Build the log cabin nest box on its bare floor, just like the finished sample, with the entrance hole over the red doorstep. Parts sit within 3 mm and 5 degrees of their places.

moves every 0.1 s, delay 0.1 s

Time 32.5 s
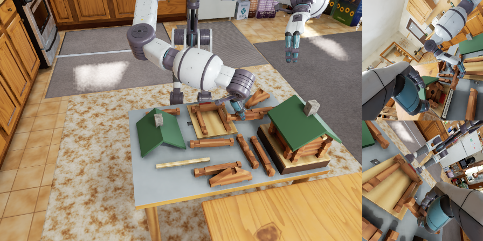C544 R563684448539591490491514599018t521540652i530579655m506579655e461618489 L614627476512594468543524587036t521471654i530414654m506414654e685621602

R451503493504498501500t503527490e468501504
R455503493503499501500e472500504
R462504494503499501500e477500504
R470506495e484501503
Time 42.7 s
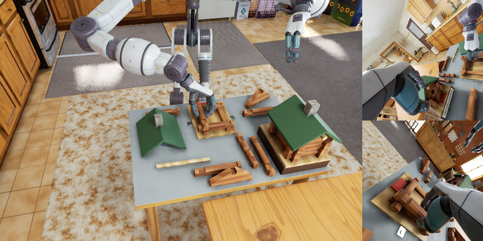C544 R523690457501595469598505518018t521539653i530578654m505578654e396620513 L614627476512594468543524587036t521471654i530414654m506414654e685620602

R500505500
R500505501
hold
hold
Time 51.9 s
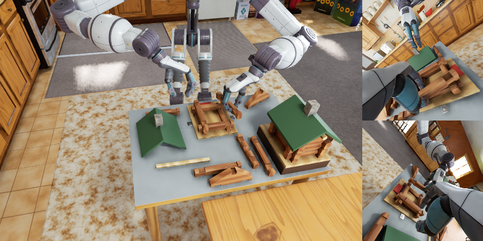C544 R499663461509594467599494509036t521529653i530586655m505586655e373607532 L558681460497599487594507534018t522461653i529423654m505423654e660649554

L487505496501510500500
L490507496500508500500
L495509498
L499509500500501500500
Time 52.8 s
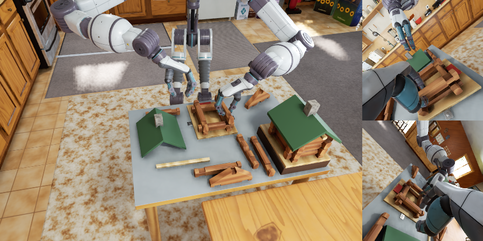C544 R499663461509594467599494509036t521529653i530586655m505586655e372607532 L553685458496599488598507520018t522461653i529423654m505423654e654652548

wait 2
L500503498504502502500
L500507496506503504500
L500509497505502503500
L500509499502501501500
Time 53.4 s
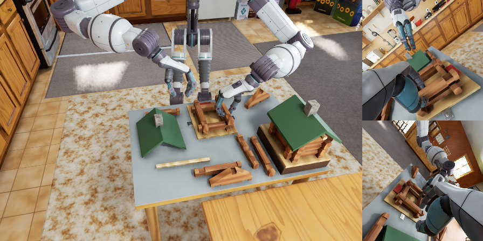C544 R499663462509594467599494509036t521529653i530586655m505586655e372607532 L553687457493599493598509518018t522461653i529423654m505423654e653652547

L500507500
L500506501
L500505500
L500504500
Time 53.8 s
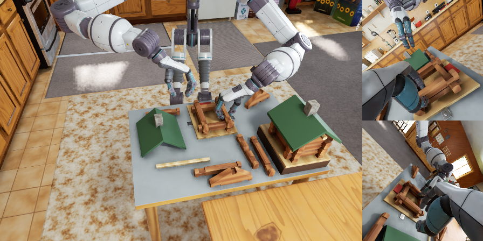C544 R499663462509594467599494509036t521529653i530586655m505586655e372607532 L553690457492600495598509517018t522461653i529423654m505423654e652654547

L500502500
hold
hold
R496500496500500501500t500497500i500504500m500503500 L500502500t501485496i500510497m500505499
R491499491500499502500t500495500i500505500m500505500 Lt501500500i500501500m500501500
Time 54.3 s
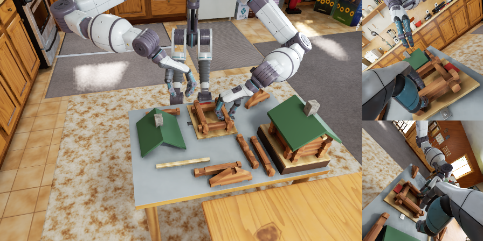C544 R499663461509594467599494509036t521529653i530586655m505587655e372607532 L553691457492600495598509517018t522461653i529423654m505423654e652654547

R485498484500498504500 Lt500501500i500499500m500499500
R479498477500498507500 L500501500
R474497471501498508500 L501500500t500500499i500499500m500499500
R471497468501497509500e505488490 L501498500t500501500m500499500
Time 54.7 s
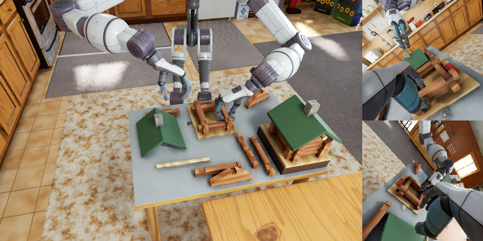C544 R491662454502594467599502512046t521525653i530591655m505591655e373605531 L553691457492600495598509517022t522463653i529421654m505421654e652654547

R472497470500497509500 L500493500t500505500i500495500m500495500
R476499475500498508500 L501488500t500508501i500492500m500492500
R481503480500498506500 L505479500499499499500t500506500i500493500m500494500
R486505485500499505500 L512471501497499499500t500503500i500498500
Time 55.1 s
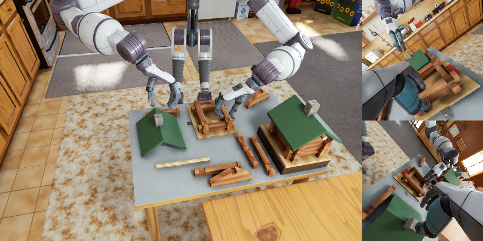C544 R479661441493594468598513516046t521525653i530591655m505591655e375602527 L554687457492600495598509517033t521469653i529415654m505415654e652653547

R492506492 L525468502494497498500
R498507497 L538471504491496497500
L544475505490495496500
L544477504490495496500
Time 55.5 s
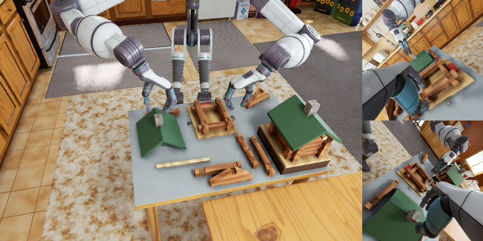C544 R475664438490594468597516517046t521525653i530591655m505591655e376602526 L566674458496599483597507521036t521470653i529414654m505414654e661645552

R500500500 L539481503491496496500
L534484503492496497500
L527487502494497498500
L522490502495498498500
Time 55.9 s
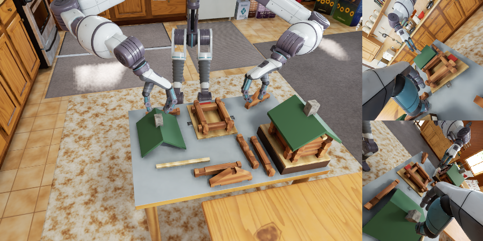C544 R475664438490594468597516516046t521525653i530591655m505591655e377602526 L583666458503596470596506527036t521470653i529414654m505414654e674634564

L515493501497498498500
L510495500498498499500
hold
R500500500500499500500 L501500500
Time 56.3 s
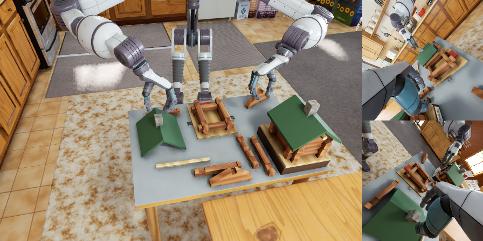C544 R475664438490594468597516516046t521525653i530591655m505591655e377602526 L589663459505594466596505529036t521470653i529414654m505414654e678628569

L500500500
hold
R500501500
R499506500
R499512500
